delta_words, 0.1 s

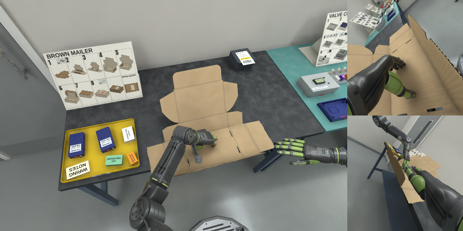R 491 777 275, -42 90 12, -86 -44 27, 29, tips 61 101 76, 27 141 100, 4 148 107, -17 139 104, -39 119 90. L 134 832 353, 1 100 2, -93 1 -37, 84, tips 15 3 125, 21 -97 126, 4 -96 125, -13 -97 122, -28 -97 106. Base. Camera 848, -1 84 54, 100 1 0

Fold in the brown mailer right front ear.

R away 1 close 24t492491512i501485513m501435513r502459512l502480509 L left 2 down 11 near 4 tipnear 1 tipleft 1 open 1t502501500i500500500m501501501r500500500l500500500 B500500500
